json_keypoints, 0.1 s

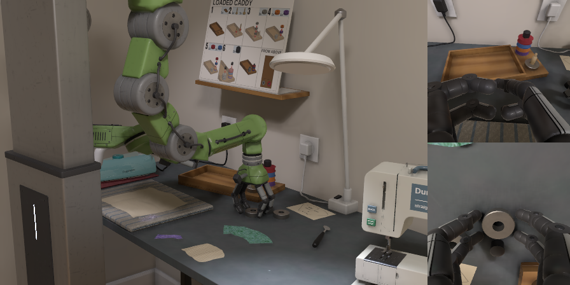R 440 -199 16, 4 0 -100, -14 99 -1, 49, tips 19 -32 146, 18 32 146, -18 32 146, -18 -32 146. L 428 40 129, 90 -8 -44, -9 -100 0, 0, tips 0 0 146, 18 -11 108, -18 -11 108, -18 11 108. Base. Camera -906 -1354 665, 69 68 -24, 70 -71 0
{"right": {"points": [434.7, -198.8, 136.2, 444.4, -232.8, 16.5, 434.7, -164.8, 16.1], "thumb": [18.9, -32.2, 146.1], "index": [18.4, 32.4, 146.3], "middle": [-18.4, 31.5, 145.9], "ring": [-18.4, -32.2, 146.0]}, "left": {"points": [320.2, 49.0, 182.0, 426.7, 29.6, 129.5, 428.5, 49.5, 129.5], "thumb": [-0.1, -0.2, 146.3], "index": [18.4, -11.2, 108.0], "middle": [-18.4, -11.3, 108.2], "ring": [-18.4, 11.3, 108.4]}, "base": [0.0, 0.0, 0.000]}

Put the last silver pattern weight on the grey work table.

{"right": {"points": [435.5, -197.3, 146.2, 445.1, -231.7, 26.5, 435.4, -163.1, 26.0], "thumb": [19.2, -32.2, 146.1], "index": [18.4, 32.9, 146.3], "middle": [-18.4, 31.4, 145.9], "ring": [-18.4, -33.2, 145.9]}, "left": {"points": [320.0, 48.9, 182.2, 426.6, 29.4, 129.6, 428.4, 49.4, 129.6], "thumb": [-0.1, -0.1, 146.3], "index": [18.4, -11.1, 107.9], "middle": [-18.4, -11.5, 108.5], "ring": [-18.4, 11.6, 108.5]}, "base": [-0.1, -0.1, 0.000]}
